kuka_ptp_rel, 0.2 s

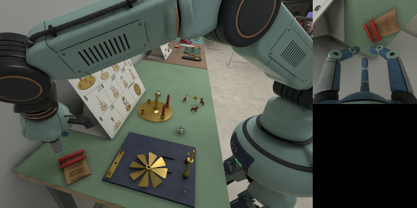R joints -17 52 53 -27 63 -38, 682 109 104, 22 -32 -92, 43 88 -20, 29, tips 0 -23 147, 19 11 147, -19 11 146. Torso joints 282. Base. Camera 440 390 423, -5 -84 -55, -100 1 8

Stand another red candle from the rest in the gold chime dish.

PTP_REL {A1 -1.06, A2 5.99, A3 -7.56, A4 -1.72, A5 1.52, A6 1.14}
GRIP(29.9)
